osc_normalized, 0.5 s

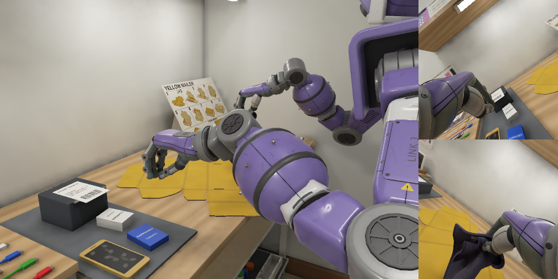R 528 -183 976, 30 4 -95, 95 8 30, 1, tips 16 42 125, 21 58 126, 4 56 125, -13 49 121. L 500 300 955, 53 0 -85, -85 0 -53, 0, tips 15 -41 123, 21 -51 125, 4 -49 125, -12 -51 122. Base. Camera 94 803 1214, 48 -83 -28, -87 -50 0

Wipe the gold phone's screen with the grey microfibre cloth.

[-0.042, 0.290, 0.028, -0.016, -0.060, 0.081, 1.00, 0.000, 0.000, 0.000, 0.000, 0.000, 0.000, 0.000, 0.000, 0.000, 0.000, 0.000, 0.000, 0.000, 0.000, 0.000, 0.000, 0.000, 0.000, 1.00, 0.000, 0.000, 0.000, 0.000, 0.000, 0.000, 0.000, 0.000, 0.000, 0.000, 0.000, 0.000, 0.000, 0.000, 0.000]
